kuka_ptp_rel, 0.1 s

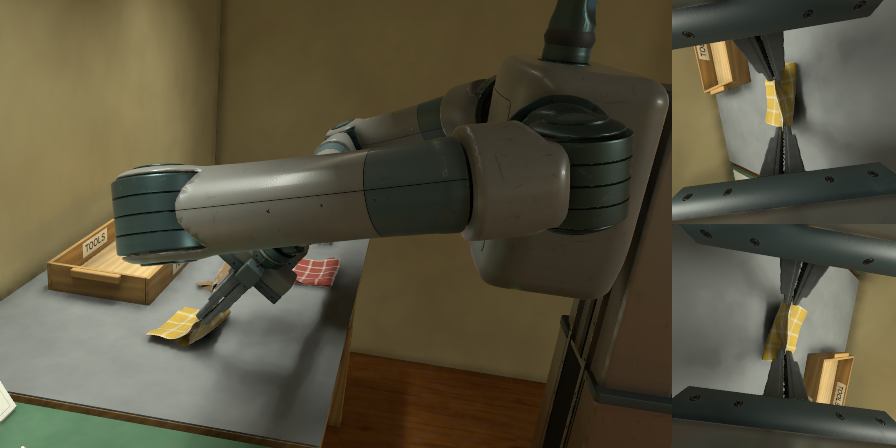R joints 62 43 -91 133 24 -84 1, 547 -143 76, 60 11 -80, 80 0 60, 3. L joints 80 12 -111 121 33 -88 27, 546 -36 75, 60 -9 -80, -80 0 -60, 3. Torso joints 747. Base. Camera 253 895 604, 9 -94 -34, -99 -13 10

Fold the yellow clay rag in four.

R: PTP_REL {A1 -0.98, A2 0.03, A3 -0.61, A4 0.40, A5 -1.44, A6 -0.24, A7 0.52}
R: GRIP(0.0)
L: PTP_REL {A1 -0.75, A2 -0.30, A3 -0.65, A4 0.50, A5 -0.91, A6 -0.73, A7 0.86}
L: GRIP(0.0)
